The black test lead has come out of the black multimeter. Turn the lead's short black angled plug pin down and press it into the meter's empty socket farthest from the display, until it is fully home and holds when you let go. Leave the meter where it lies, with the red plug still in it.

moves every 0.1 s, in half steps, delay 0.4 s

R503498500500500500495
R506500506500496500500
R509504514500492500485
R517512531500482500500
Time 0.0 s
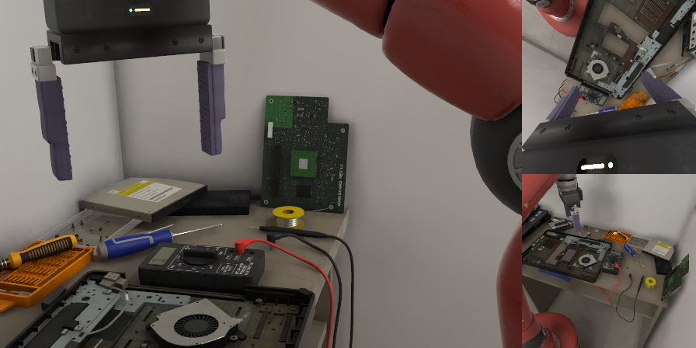C518 R475537369500600500412500452110e541523334

R527518552500470500478
R536524572500458500500
R540530585500450500472
R541536589501448501500
R541538589501446501475
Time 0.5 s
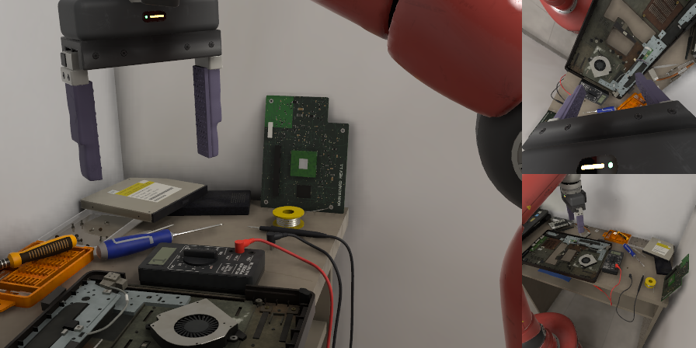C518 R479540376500600500420500440076e543523336

R544538589500446500500
R541542589500446500500
R541546586501446501500
R540550582501446501500
R537550576503448500500
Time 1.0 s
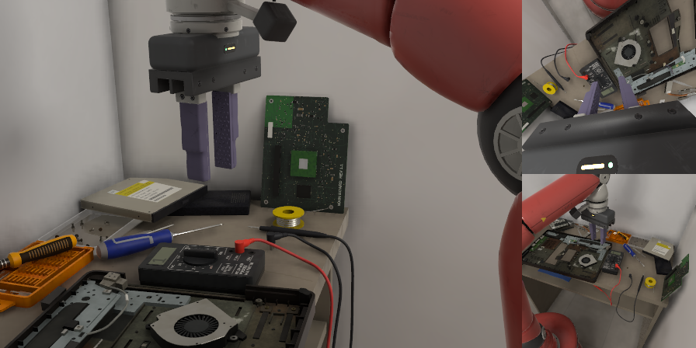C518 R488549397500600499453500412030e544523338

R531550571503452500500
R527546555501460501500e470510521
R521540541500468500500
R513530527501476499500
R509518517503486500500
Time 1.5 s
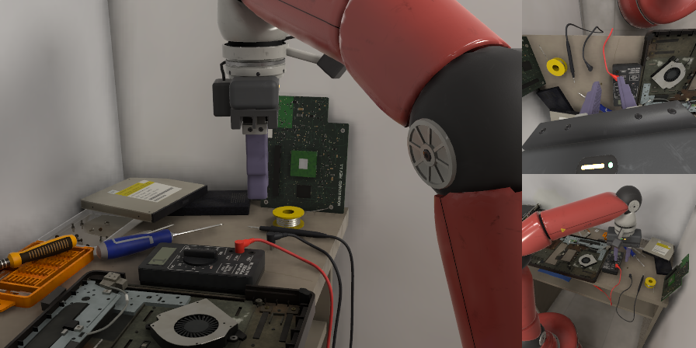C518 R499562420500600500501500400030e535525343

R507508507501494501500
hold
hold
hold
hold
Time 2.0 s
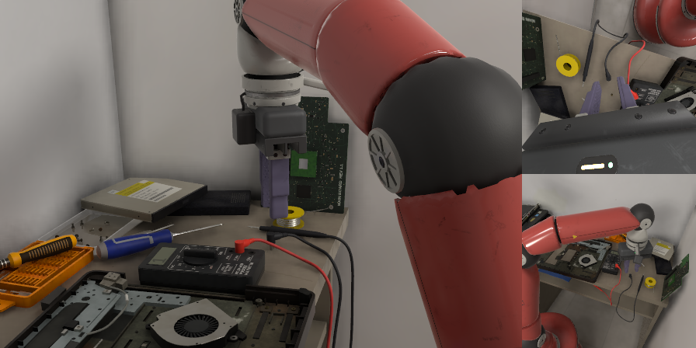C518 R503571429500600500524500403030e530527347

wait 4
R504498499
hold
R501498499
hold
hold
hold
R503504500
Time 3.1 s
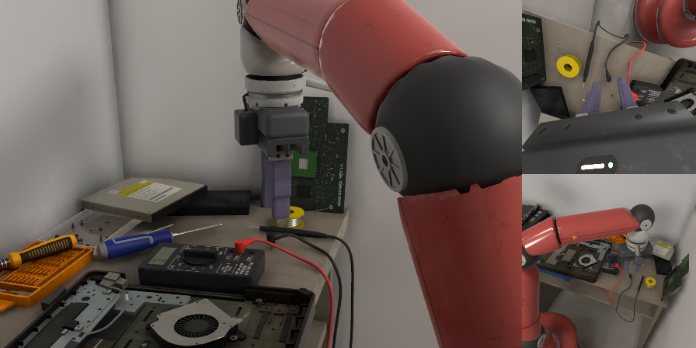C518 R503571429500600500524500403030e530527347

R503512500500498500495
R500524500501498499500
R500530500503500500494
R500528500
R503522500500500500500
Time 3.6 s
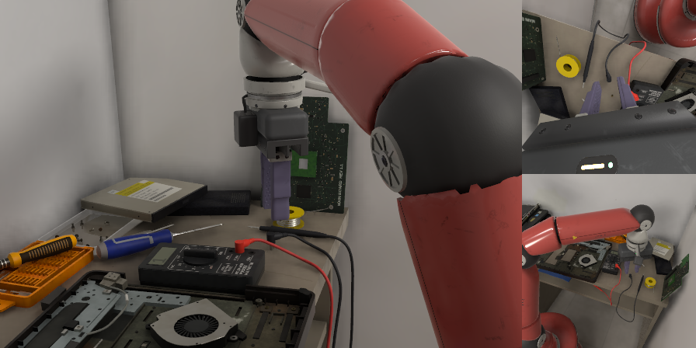C518 R503572429500600500524500403030e530527347

R503516500
R503510500
hold
hold
R501498499501500501478
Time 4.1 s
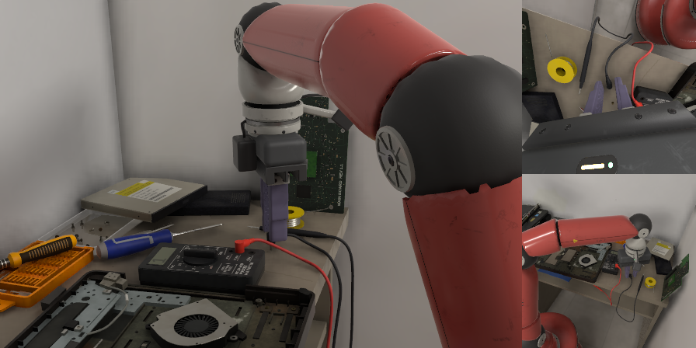C518 R502579429500600501524501403021e531527346

hold
R503498500500500500500
hold
hold
hold
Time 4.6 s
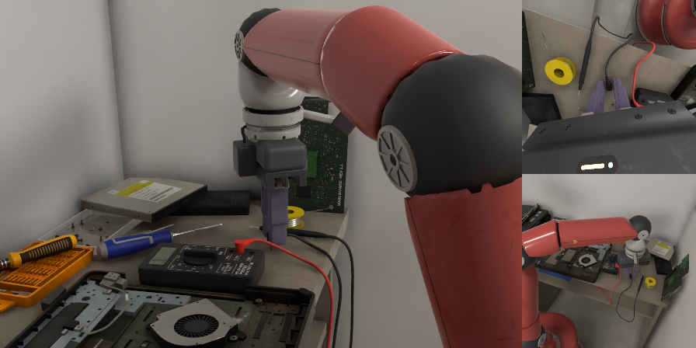C518 R502580429500600501524501403010e531526346

R501490499
R501480499500502500500
R503470500500510500500
R503464497500522500500
R501456493500538500500
R497456486499550501500e486504494
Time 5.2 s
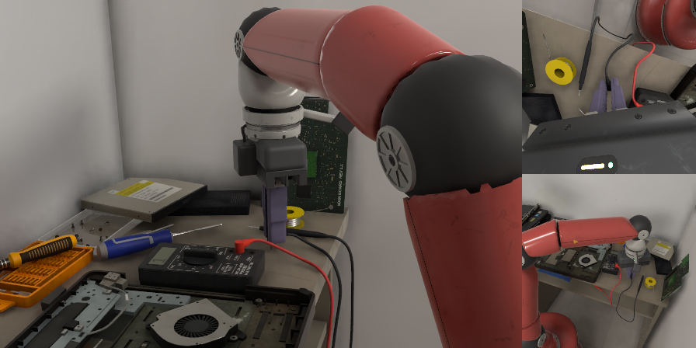C518 R502579429500600501524501403009e531526346

R491468472499554501500e493500484
R487482459500556500500e508494475
R486492452500556500500
R486498452499556501500
R489504458499552501500
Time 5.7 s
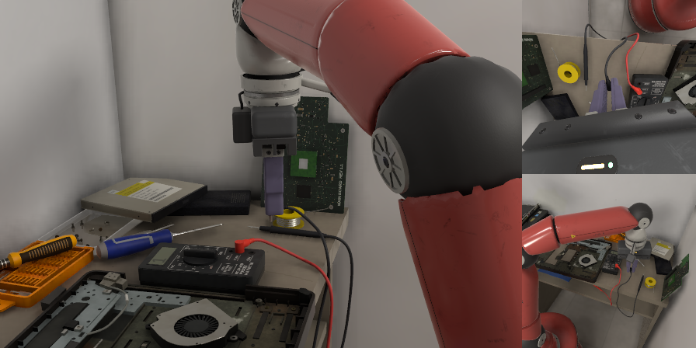C518 R502569428500600501497501400009e530527346

R491510463499544501500
R494516475500536500500e516496487
R497518486500528500500e503498489
R499516493500514500500e501500496
R503512497e504500501
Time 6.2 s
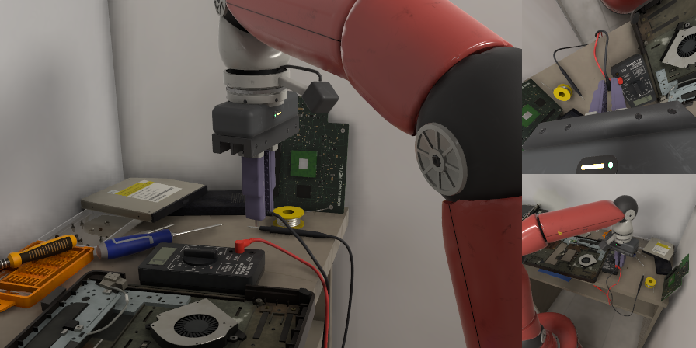C518 R498568416500600500448500414009e536524339

R503506500e501500501
hold
hold
hold
hold
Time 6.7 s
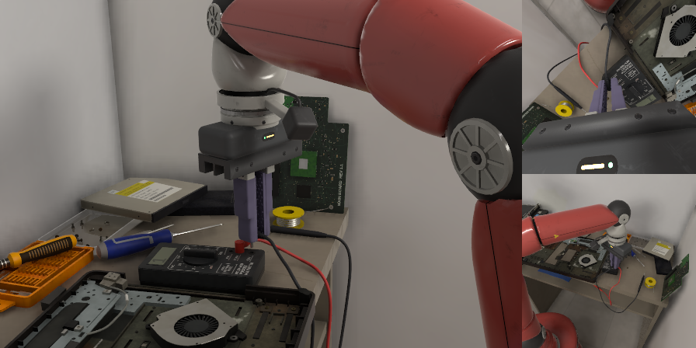C518 R497572412500600500432500427009e539524337

hold
hold
hold
R503502500
R503506500
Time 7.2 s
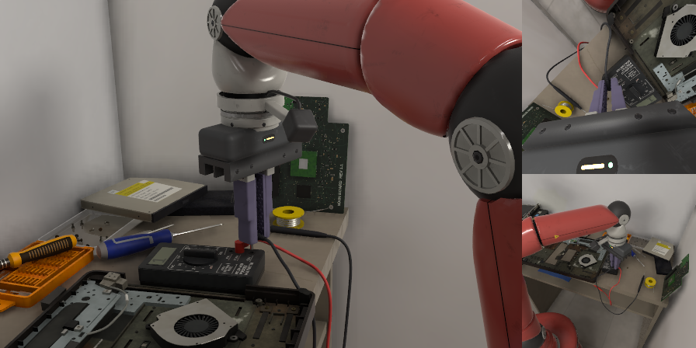C518 R496572412500600500432500427009e539524337

R503508500
R503510500
R503510500
R503512500
R503514500
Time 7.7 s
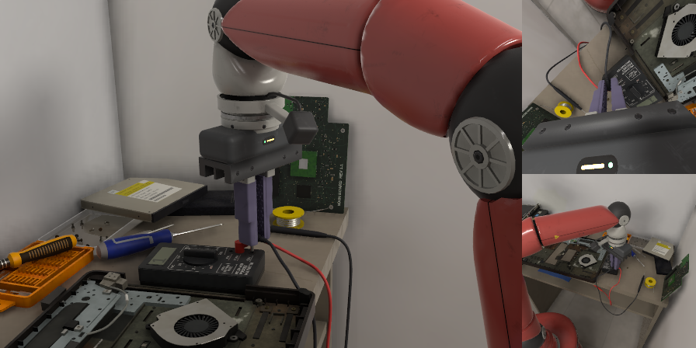C518 R497573412500600500432500426009e539524337

R501514499
R501516499
R503516500
R503512500
R503512500
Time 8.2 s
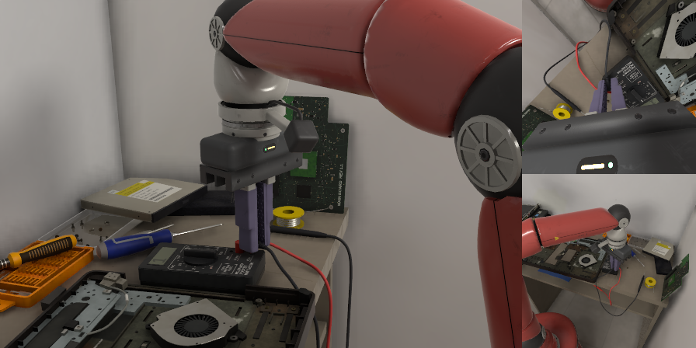C518 R497575413500600501432500426009e540524337

R503516500
hold
hold
hold
hold
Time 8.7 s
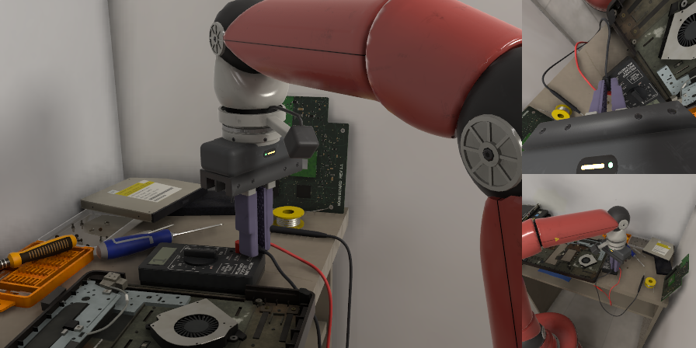C518 R497576413500600501432500426009e540524337

R501510499
R501506499
R501500499
R503496500
R503494500
hold
R501496499
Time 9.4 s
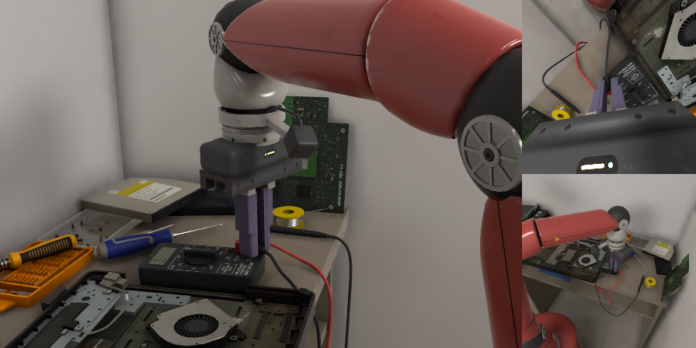C518 R497576413500600500432501427009e540524337

hold
hold
R501500499
R501502499500500500510
hold
hold
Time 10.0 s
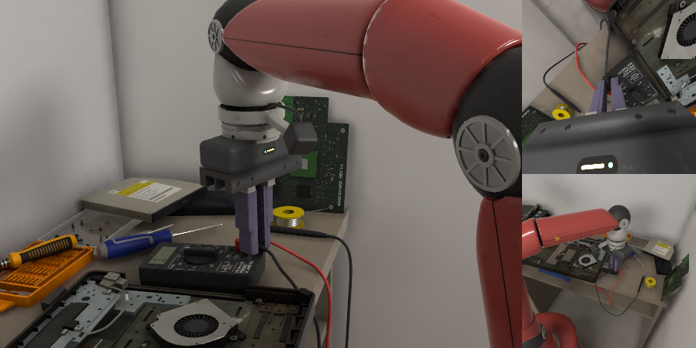C518 R497576413500600500432500427009e540524337

hold
hold
R503490500
R503476500500500500505
R504456496
R507438493500500500516
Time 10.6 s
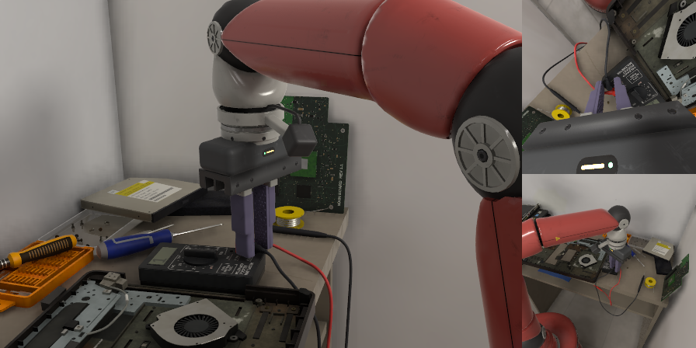C518 R496576413500600500432500427019e540524337

R517434489
R523440483499500501504
R523456480
R516476484
R510490493
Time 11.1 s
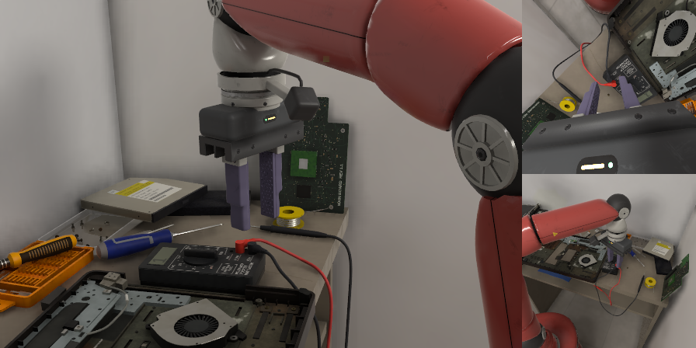C518 R498564411501600500432501427036e541523338

hold
hold
hold
hold
hold
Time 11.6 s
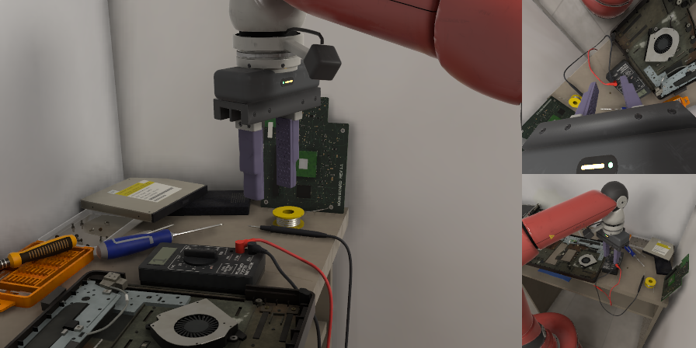C518 R501557408500600500432500427040e551523341

hold
hold
hold
hold
hold
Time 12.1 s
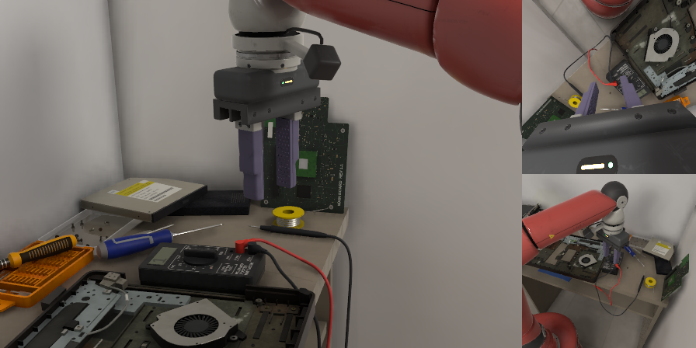C518 R501557408500600500432500426040e551523341

hold
hold
hold
hold
hold
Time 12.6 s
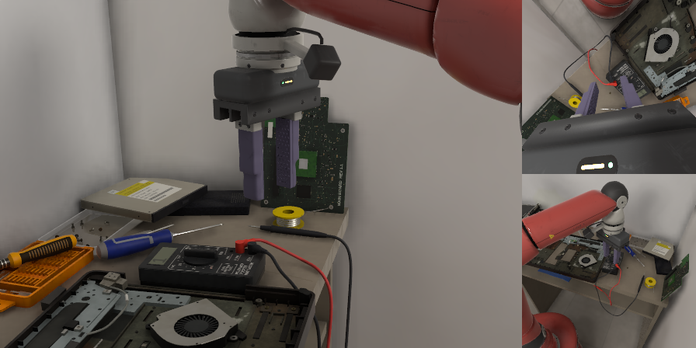C518 R501557408500600500432500426040e551523341

done
